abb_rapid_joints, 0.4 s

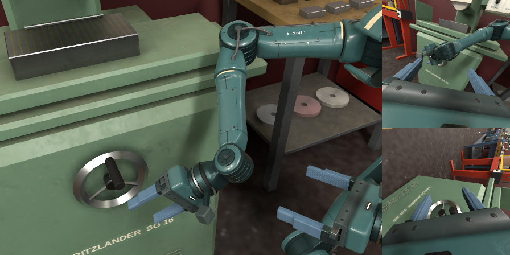R joints 86 34 -109 96 -155 72 3, 621 -204 781, 78 -27 -56, 58 -1 81, 75. L joints 55 47 -74 133 14 -25 -130, 398 -30 910, 47 -87 -14, -88 -47 -2, 110. Torso joints 256. Camera 749 268 1391, -34 -70 -63, -90 43 1
T_ROB_R: MoveAbsJ [86.3,34.4,-109.4,96.1,-154.8,72.2,3.3], vmax, fine, tool0;
T_ROB_R: g_MoveTo 75.0;
T_ROB_L: MoveAbsJ [54.8,47.3,-74.3,133.4,14.0,-24.7,-129.6], vmax, fine, tool0;
T_ROB_L: g_MoveTo 110.0;
Set_torso [256.2];

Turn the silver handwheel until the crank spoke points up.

Stop;
